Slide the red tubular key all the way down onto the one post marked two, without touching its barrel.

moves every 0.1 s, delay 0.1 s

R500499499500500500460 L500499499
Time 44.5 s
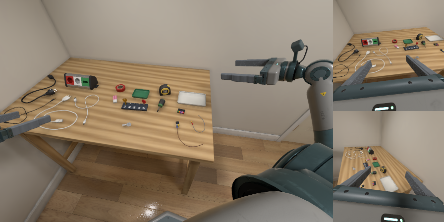C548 R565584384428534561565501576128e633620285 L379602334519550584598493482128e360618208

R494502499500500500460
R485507500500499499460
R473513501499498498460
R463518503499498498460
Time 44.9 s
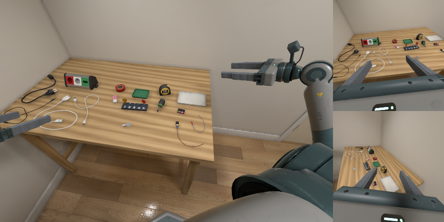C548 R562586385428534560565501576068e633620285 L379602334519550584598493482128e360618209

R455523503498497497468
R449527504498496496500
R446529503497495495500
R444530504497495495500
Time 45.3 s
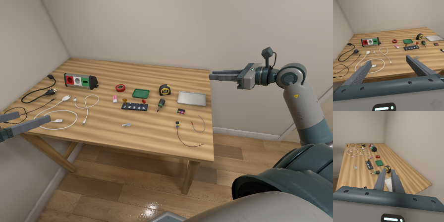C548 R547594386427539557562500579020e631620290 L379602334519550584598493482128e360618208

R444531504497495495500
R444530504497495495500
R445531504497495495500
R445530504497494495500
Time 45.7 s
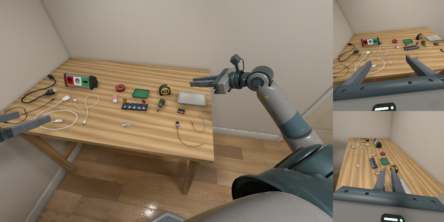C548 R527605388427545551557500582020e627620300 L379602334519551584598493482128e360618208

R445531505497494495500
R445531505497495494500
R445531506497495494500e453517531
R445531506497495495500
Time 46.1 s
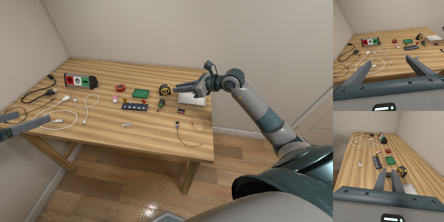C548 R508616390427552544551500586020e616623311 L379602334519551584598493482128e360618208

R446531508497495496500
R446532508497496496500
R450530509498497496500
R455528509499498497500
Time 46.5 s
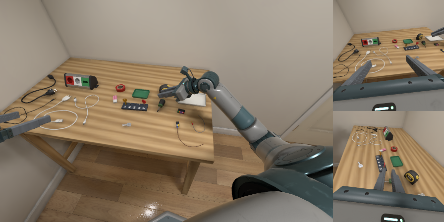C548 R489627393427557538547500589020e599629320 L379603334519550584598493482128e360618208

R463523509
R472519508
R482512506
R492506503500500500500
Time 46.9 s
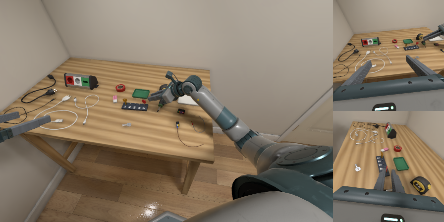C548 R477636396428559537545500589020e586633323 L379603333519550584598493482128e360618208

hold
hold
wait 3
R502498499
hold
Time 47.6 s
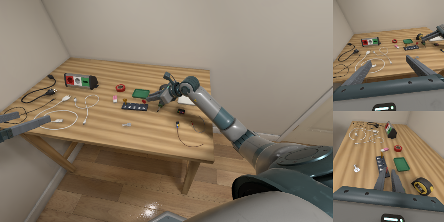C548 R475637396428559537545500589020e584633324 L379603333519550584598493482128e360618208

hold
hold
R500500499
R495504500
R489509501500499500500
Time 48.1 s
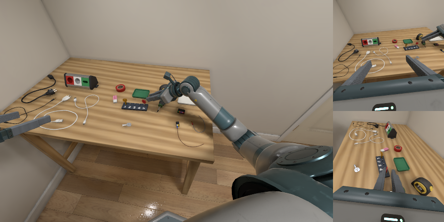C548 R476637396428559537545500589020e584633324 L379603333519550584598493482128e360618208

R483513504
R480514505500498501500
R482513506500499501500
R486510505
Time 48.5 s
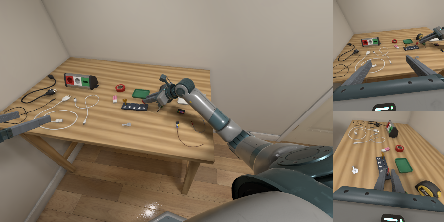C548 R470641398427559535544500590020e580634324 L379603334519550584598493482128e360618208

R492506503
hold
R500500499
hold
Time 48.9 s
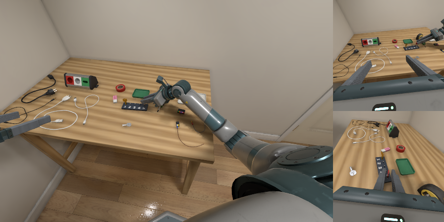C548 R467644399427559535544500590020e577635324 L379603333519550584598493482128e360618208

hold
R501499499500500500480
hold
hold
hold
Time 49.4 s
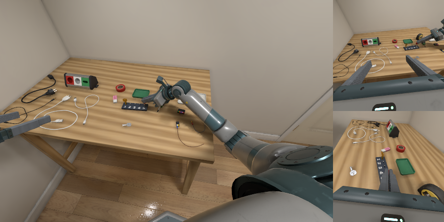C548 R467644399427559535544500590003e577635324 L379603333519550584598493482128e360618208

R501496499
R501492499
R500487500
R499484500
R494483500
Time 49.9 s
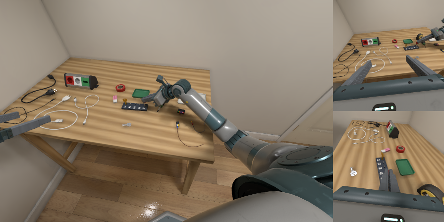C548 R467642399427559535544500590003e577635325 L379603333519550584598493482128e360618208

R485484501
R473488502
R463491504
R460495504
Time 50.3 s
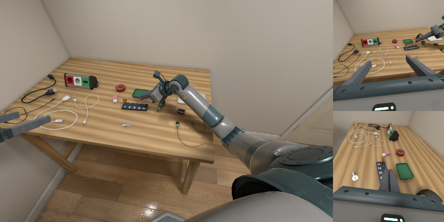C548 R462637399427559535543500590003e572633328 L379603333519550584598493482128e360618208

R462499503
R470503502
R480506501
R489506501
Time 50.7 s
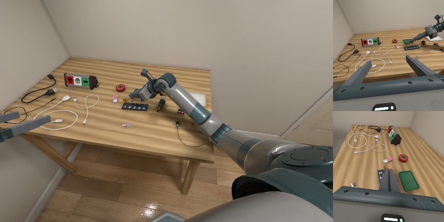C548 R449637401427559535543500590003e561633331 L379603333519550584598493482128e361618208

R496503500
hold
hold
hold
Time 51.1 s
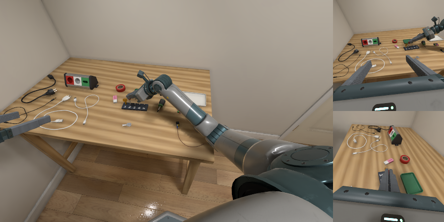C548 R446638401427559535544500590003e558633331 L379603333519550584598493482128e360618208

hold
R501502500
R500504500
R500506500
R501505500
R501505500e497504497
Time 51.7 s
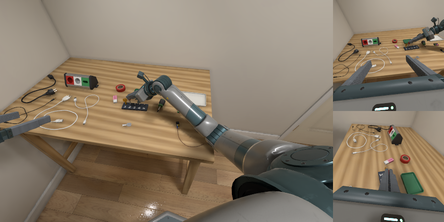C548 R446640401427559535544500590003e558633330 L379603333519550584598493482128e360618208

R501505499
R501505499
R501507499
R500507500
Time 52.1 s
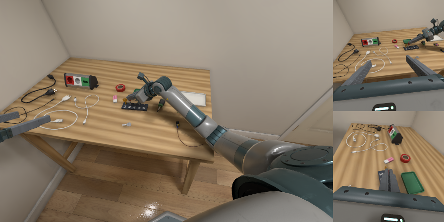C548 R446641401427559535544500590003e557634330 L379602333519550584598493482128e360618208

R501505500
R501503499
R501502499
hold
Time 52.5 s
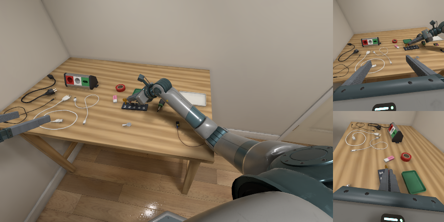C548 R446643401427559535544500590003e558635329 L379602333519550584598493482128e360618208

hold
R501501500500500500513
hold
hold
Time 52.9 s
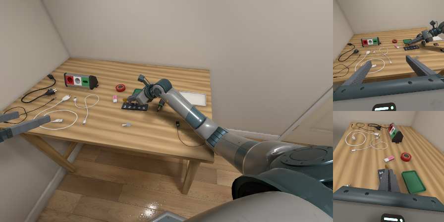C548 R446644401427558535544500590016e558635328 L379602333519550584598493482128e360618208

hold
R502496498
R506491496
R510485495
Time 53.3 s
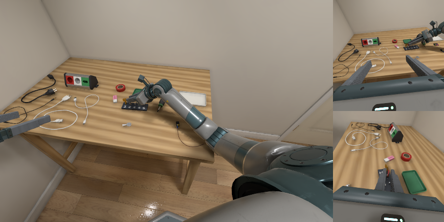C548 R446644401427558535544500590016e558635328 L379602333519550584598493482128e360618208

R515478493
R517470492
R519463491
R518459491
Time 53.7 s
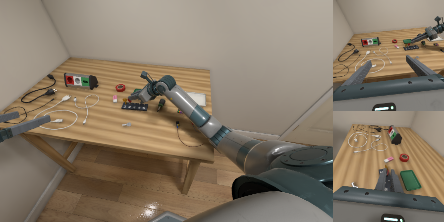C548 R451636399427558536544500590016e561634329 L379602333519550584598493482128e360618208

R516460491
R513464493
R510470495
R507478496
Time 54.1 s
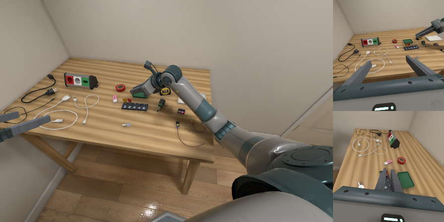C548 R456623396427558536544500590016e565630333 L379602333519550584598493482128e360618208

hold
R502494499
hold
hold
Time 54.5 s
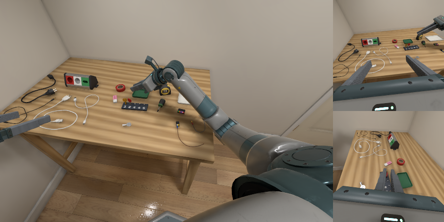C548 R457619396427558535544500590016e566628335 L379602333519550584598493482128e360618208

R501499499
hold
hold
hold
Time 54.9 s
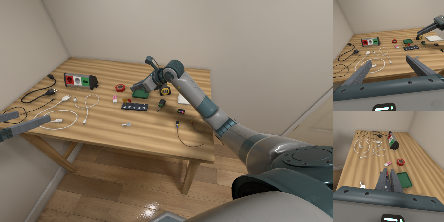C548 R457619396427558535544500590016e566628335 L379602333519550584598493482128e360618208

hold
hold
hold
hold
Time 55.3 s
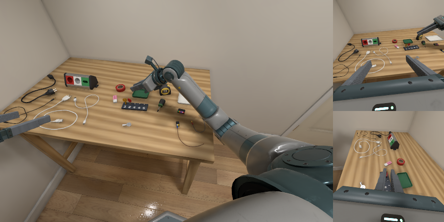C548 R457619396427558535544500590016e566628335 L379602333519550584598493482128e360618208

done
